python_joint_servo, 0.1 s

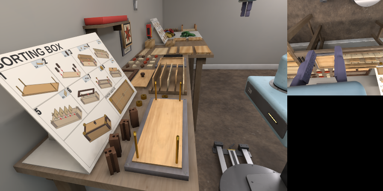R joints 77 10 -1 116 -17 64 -102, 145 -384 265, 0 0 -100, -13 99 0, 39. Torso joints 528. Base. Camera 443 574 297, 23 -86 -46, -97 -22 -7
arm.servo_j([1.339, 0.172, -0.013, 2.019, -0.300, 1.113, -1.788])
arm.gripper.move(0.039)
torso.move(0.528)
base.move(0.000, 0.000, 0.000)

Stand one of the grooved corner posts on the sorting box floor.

arm.servo_j([1.235, 0.163, 0.051, 2.060, -0.301, 1.077, -1.742])
arm.gripper.move(0.028)
